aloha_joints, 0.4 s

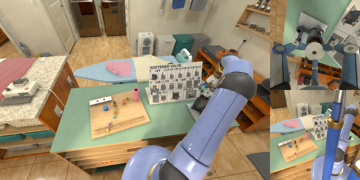R joints 51 46 13 64 -10 71 -34, 478 -408 171, 0 0 -100, 100 -9 0, 47, tips 0 -34 136, 27 15 133, -26 15 132. Torso joints 574. Base. Camera 20 140 750, 69 -9 -72, -13 -99 0
[0.889, 0.803, 0.219, 1.111, -0.166, 1.240, -0.591, 0.33, 0.000, -0.034, 0.136, 0.027, 0.015, 0.133, -0.026, 0.015, 0.132, 0.574, 0.000, 0.000, 0.000]

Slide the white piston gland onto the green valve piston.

[0.890, 0.835, 0.238, 1.107, -0.202, 1.238, -0.567, 0.23, 0.000, -0.027, 0.133, 0.019, 0.011, 0.129, -0.017, 0.011, 0.128, 0.573, 0.000, 0.000, 0.000]
